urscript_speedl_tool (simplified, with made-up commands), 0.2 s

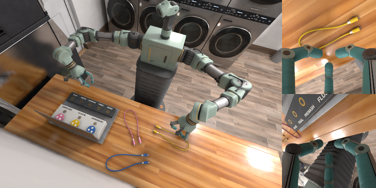R -315 756 540, 50 84 -23, -1 27 96, 28, tips 0 -22 146, 19 11 147, -19 11 146. L 278 721 209, -10 99 -6, -94 -7 33, 29, tips 0 22 133, 19 -11 133, -19 -11 133. Base. Camera 866, 7 85 53, 100 -8 0

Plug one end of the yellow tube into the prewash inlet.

right: speedl(in_tool([0.000, 0.000, 0.000, 0.00, 0.00, 0.00]), a=5)
right: rq_move(204)
right: set_thumb([0.000, 0.000, 0.000])
right: set_index([0.000, 0.000, 0.000])
right: set_middle([0.000, 0.000, 0.000])
left: speedl(in_tool([0.065, -0.268, 0.034, 0.11, -0.18, 0.45]), a=5)
left: rq_move(203)
left: set_thumb([0.000, 0.000, 0.000])
left: set_index([0.000, 0.000, 0.000])
left: set_middle([0.000, 0.000, 0.000])
set_base([0.000, 0.000, 0.00])
